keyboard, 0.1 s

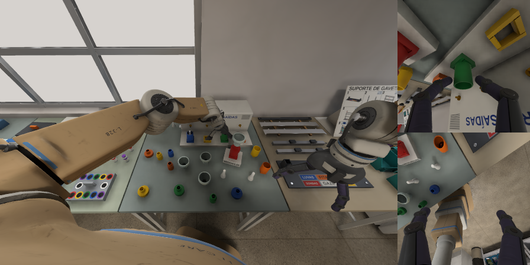R 298 381 145, -6 99 -8, 81 0 -59, 126, tips 0 -74 146, 0 74 147. L 144 540 516, 37 85 38, -71 0 70, 44, tips 0 30 146, 0 -30 147. Base. Head 21 45. Camera 616, 0 72 70, 100 0 0

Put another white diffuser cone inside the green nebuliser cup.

L> z4
